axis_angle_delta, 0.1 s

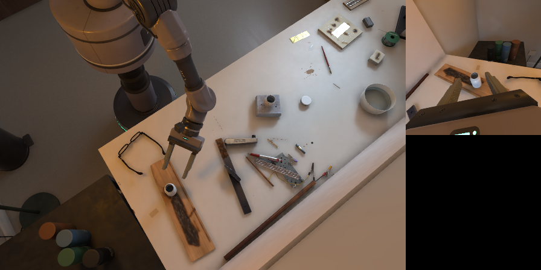R 367 -549 931, -23 -79 -57, -96 27 1, 66. Camera 493 -740 1873, -5 33 -94, 99 15 0

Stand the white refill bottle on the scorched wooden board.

done
